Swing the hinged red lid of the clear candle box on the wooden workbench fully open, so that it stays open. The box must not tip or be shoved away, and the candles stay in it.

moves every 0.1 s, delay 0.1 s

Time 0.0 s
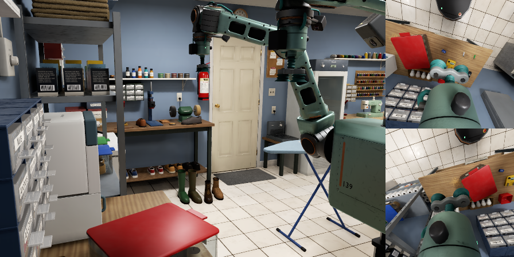C510 R511501528500600500536500407040e579479499 L551508404501600499536499407040e622479382

hold
R497510496500503500500
R493525490500509500500 L500500500
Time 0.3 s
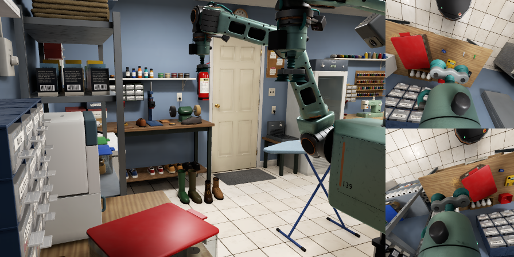C510 R510503527499600500534500406040e579479499 L551508404501600500536499407040e622479382

R493537485500513500500
R496544481500515500500
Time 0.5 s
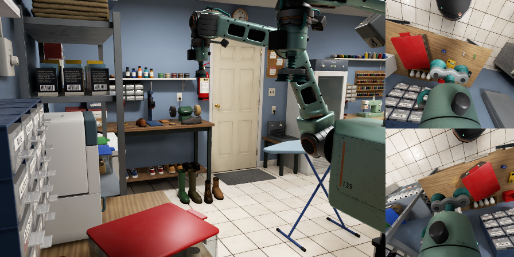C510 R509508525499600500528500404040e578479499 L551508404501600500536499407040e622479382

R500547480500515499500e502498550
R505545480500515499500e505501565
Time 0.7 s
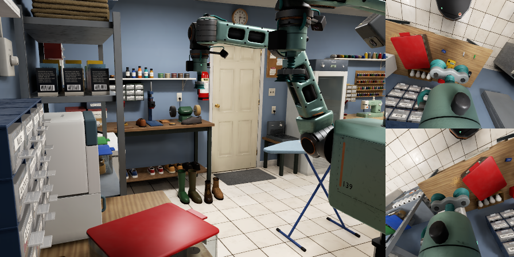C510 R508519521500600500517500401040e578478505 L551508404501600500536499407040e622479382

R507544480500515500500e505506562
R507544480500515501500e503509548
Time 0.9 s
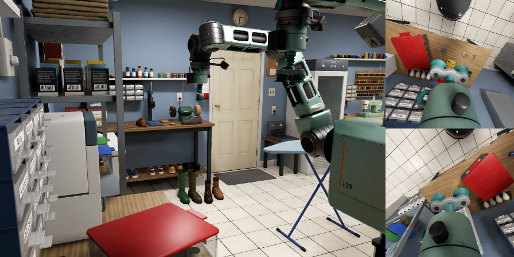C510 R509528516501600500505500400040e579479519 L550508404501600500536499407040e622479382

R506545478500516501500e498512539
R506546477499516501500e490516535
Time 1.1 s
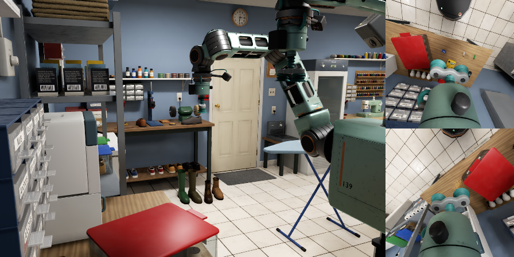C510 R511541511500600501490501400040e579482533 L551508405501600499536499407040e622479382

R507547478499516500500
R508548481499516500500
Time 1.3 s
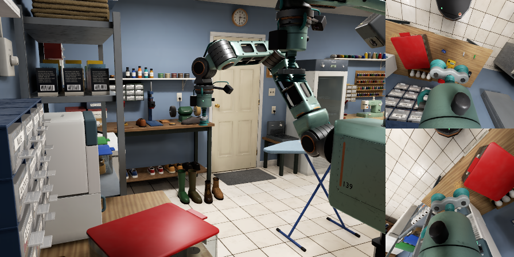C510 R512548508499600501481501402040e578484537 L551508404501600500536499407040e622479382

R508549482499516500500e476525523
R508549482499516500500e474525517
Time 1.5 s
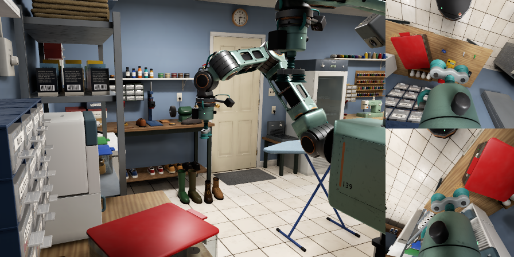C510 R514559504500600501470501405040e574488542 L551508404501600500536499407040e622479382

R508549483499516500500e476523511
R508548484499516500500e477521506
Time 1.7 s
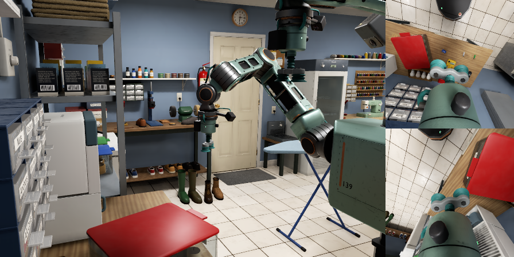C510 R516569500500600501458500409040e568493546 L551508404501600499536499407040e622479382

R508549485499516500500e476521502
R508549486500516500500e475521498
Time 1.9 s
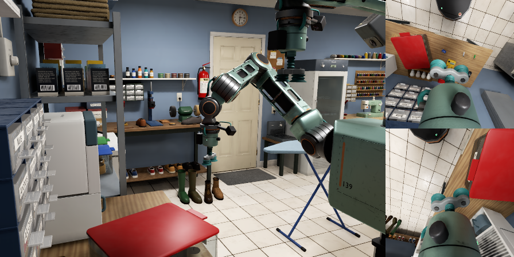C510 R517582496500600500445500416040e560500547 L551508404501600500536499407040e622479382

R507550488499516500500e476521496
R506549490499515500500e478518492
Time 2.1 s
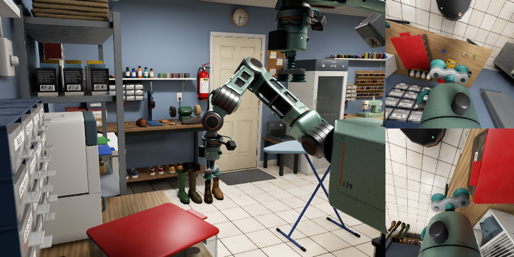C510 R519590493500600501438500422040e557502546 L551508404501600500536499407040e622479382

R505545494499514500500e481516491
R503538497500512500500e483516493
